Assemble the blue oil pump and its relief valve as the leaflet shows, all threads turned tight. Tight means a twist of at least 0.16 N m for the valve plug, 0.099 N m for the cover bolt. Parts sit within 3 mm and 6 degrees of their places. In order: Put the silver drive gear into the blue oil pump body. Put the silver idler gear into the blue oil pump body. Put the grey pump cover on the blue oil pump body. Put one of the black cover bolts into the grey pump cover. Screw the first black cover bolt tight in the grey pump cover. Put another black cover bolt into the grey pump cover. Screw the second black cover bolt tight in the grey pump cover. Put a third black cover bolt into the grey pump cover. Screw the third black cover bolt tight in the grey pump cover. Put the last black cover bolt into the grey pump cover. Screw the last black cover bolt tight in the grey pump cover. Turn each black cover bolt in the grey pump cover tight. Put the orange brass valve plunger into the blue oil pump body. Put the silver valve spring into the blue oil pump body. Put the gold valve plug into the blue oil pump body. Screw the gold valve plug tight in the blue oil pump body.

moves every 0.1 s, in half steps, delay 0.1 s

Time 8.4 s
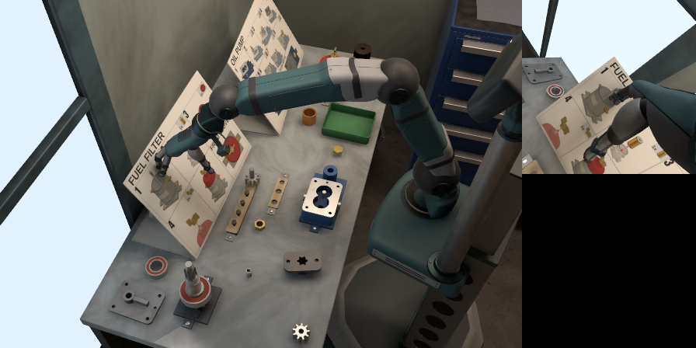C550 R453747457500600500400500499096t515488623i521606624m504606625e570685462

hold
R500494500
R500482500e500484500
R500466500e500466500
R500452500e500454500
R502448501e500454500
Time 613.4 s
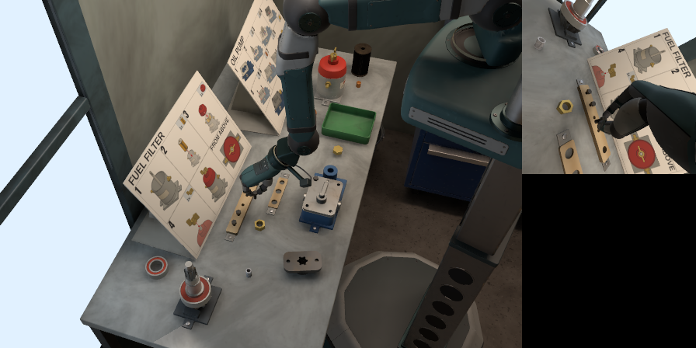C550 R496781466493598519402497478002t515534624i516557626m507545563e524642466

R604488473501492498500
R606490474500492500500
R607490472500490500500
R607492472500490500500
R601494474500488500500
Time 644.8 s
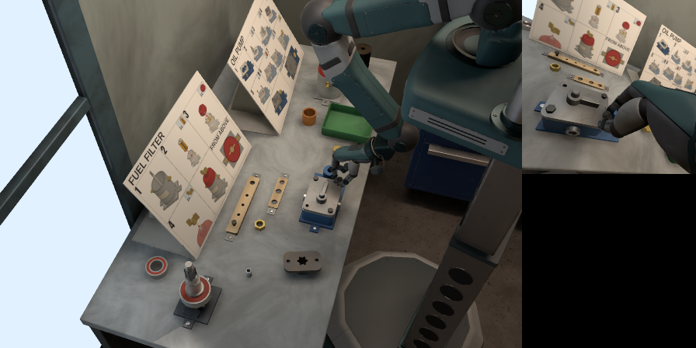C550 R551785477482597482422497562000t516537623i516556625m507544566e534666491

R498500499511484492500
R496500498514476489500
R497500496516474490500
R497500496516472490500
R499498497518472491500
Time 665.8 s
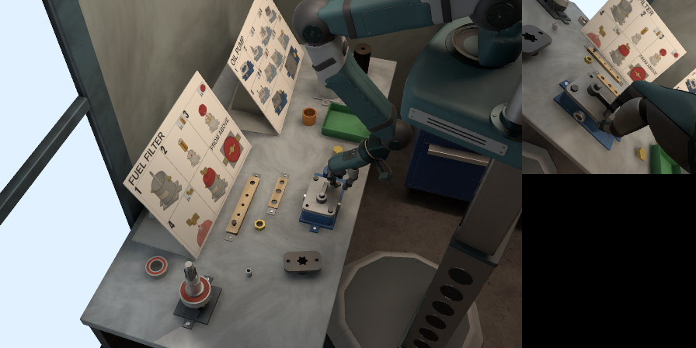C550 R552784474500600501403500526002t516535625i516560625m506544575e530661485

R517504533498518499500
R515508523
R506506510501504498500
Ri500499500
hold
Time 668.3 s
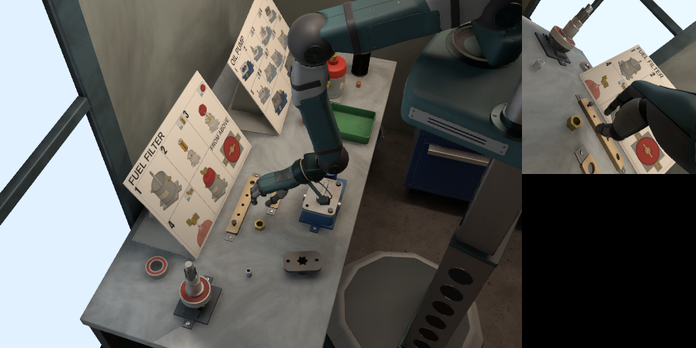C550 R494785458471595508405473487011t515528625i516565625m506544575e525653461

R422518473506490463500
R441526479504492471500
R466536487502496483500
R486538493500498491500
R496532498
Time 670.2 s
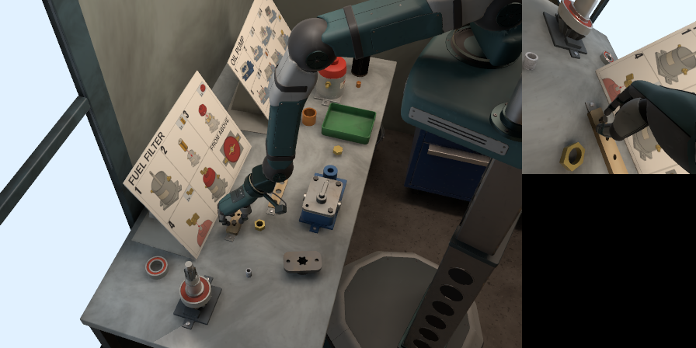C550 R479795452495599510402498480007t515531625i516563625m506544575e526657458

Rt500505500i500495500
Rt499505500i500495500
Rt500502499i500498499m500500499
Rt501506498i501495498m500500498
Rt501510496i501491496m500500497
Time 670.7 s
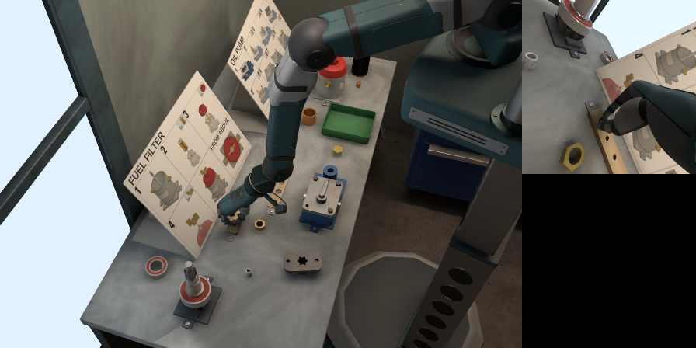C550 R479795452495599510402498480002t515535625i515560626m506544575e526656458

Rt501511496i502490497m500500497
Rm500500497
Rm500500497
Ri501490497m500500497
Rm500500497
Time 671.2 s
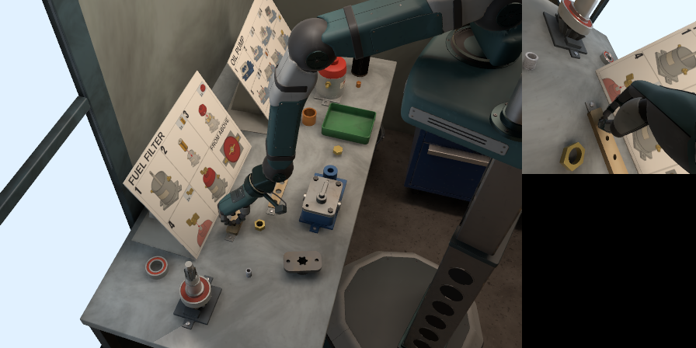C550 R479795452495599510402498480000t515537624i516560625m506544570e526657458

R500490500
R500472500m500500497
R506454501
R521440504m500500497
R546444508
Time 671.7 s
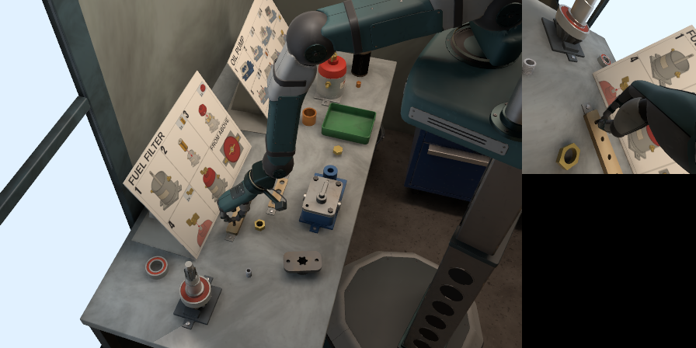C550 R480790452495599510402497480000t515536624i516559625m506544566e525651457

R576462510500502500500m500501497
R599480513
R607488515
R607490515501502498500
R607492515
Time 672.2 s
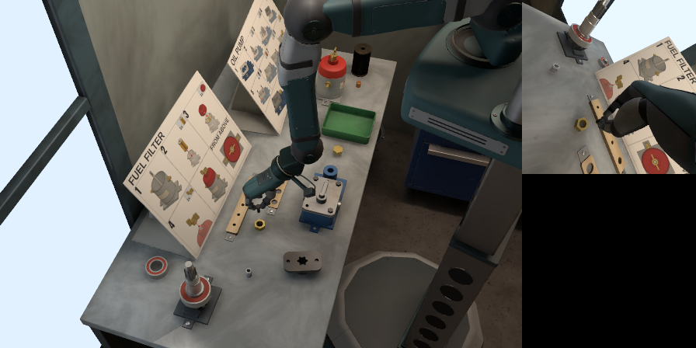C550 R502780455495599511402497481001t515536624i516559625m507545562e524641459

R604492516500504500500
R600494516500504500500
R584498512
R562504507501502498500
R536504505
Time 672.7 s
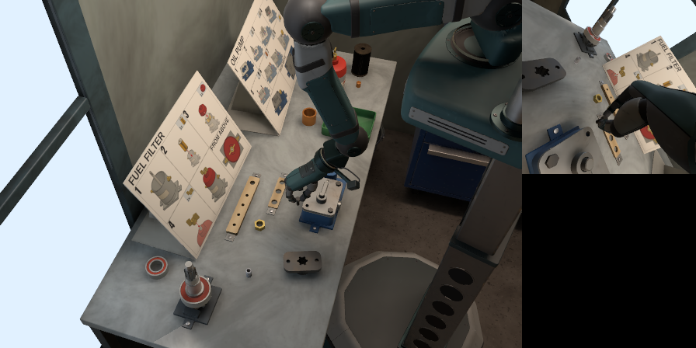C550 R526779459495599511401497483001t515536624i516559625m507545562e524645461

hold
R504502502
hold
hold
R500500500
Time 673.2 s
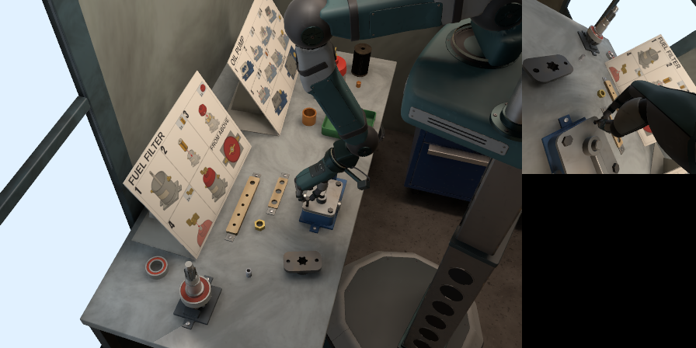C550 R529779459496599511401498484001t515536624i516560625m507545562e524646461

R502504501
R502508501
R500510500
R500510500
R500510500
R502510501
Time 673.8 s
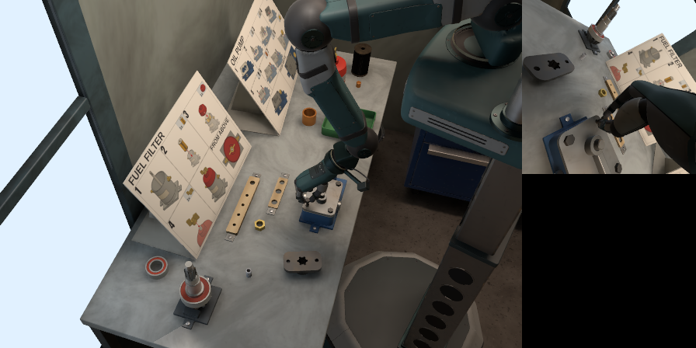C550 R529781459496599511401498484001t515537624i516560625m507545562e524648461

R500510500
R500508500
hold
hold
hold
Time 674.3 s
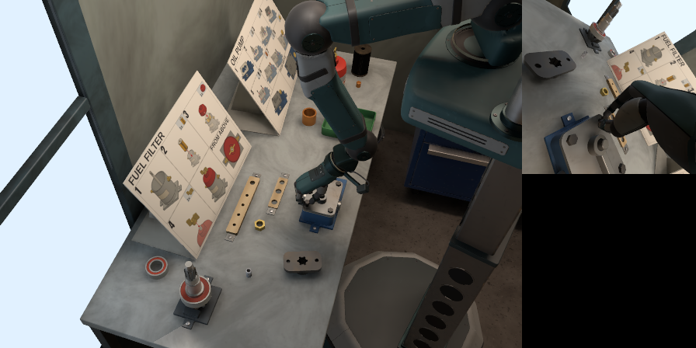C550 R529783459496599511401498484001t515537624i516560625m507545562e524650461

R502500501494510499500
R501500503485520499500
R500500504480528499500
R500500504479530501500
R502500505479530501500t501509497i502489496
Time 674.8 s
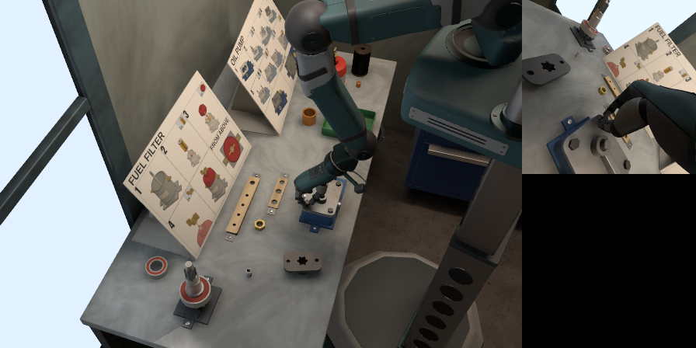C550 R529783459497600503400497496001t515537624i516560625m507545562e524650463

R502500505478530502500
R502500505478530502500
R503500504478530504500
R503500504478530507500
R503500504478528507500
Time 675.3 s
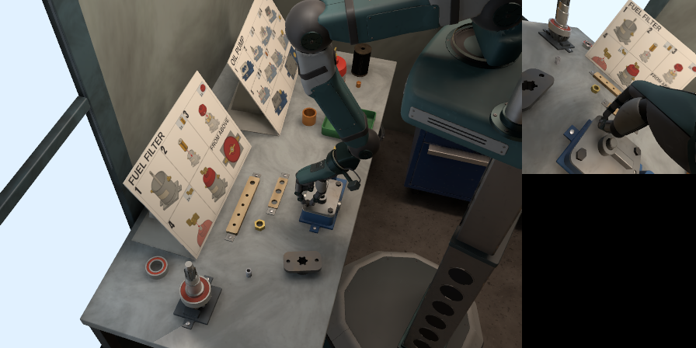C550 R529783460493598483403497526001t515536624i516559625m507545562e525653466

R503502504480528508500
R503502504480526508500
R503504504486518506500
R501508503494508503500
hold
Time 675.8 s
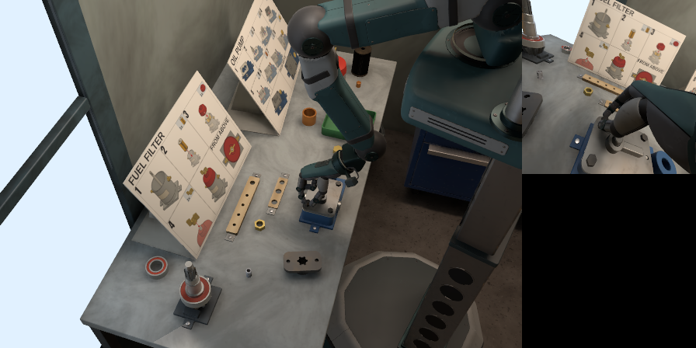C550 R529784460483594471411498545001t515536624i516559625m507545562e526657468

hold
R500500500500500500500
hold
Rt501507498i501492498
Rt500503499i500497499
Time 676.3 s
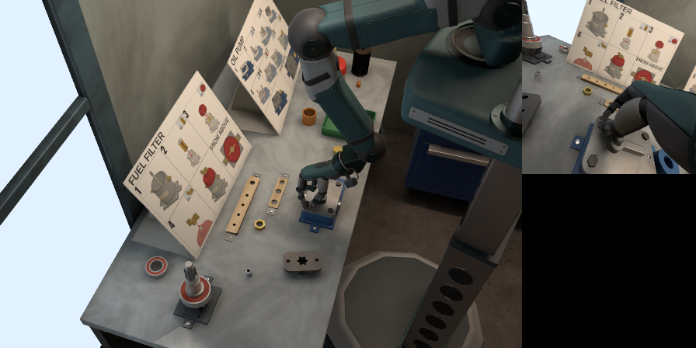C550 R529785460482594471411497546001t515536624i516559625m507545562e526658468

Rt500499500i500501500
Rt500499500
Rt500499500
R499500502505492498500
R499498502513484496500
R498498504520478492500
R496498503522474493500
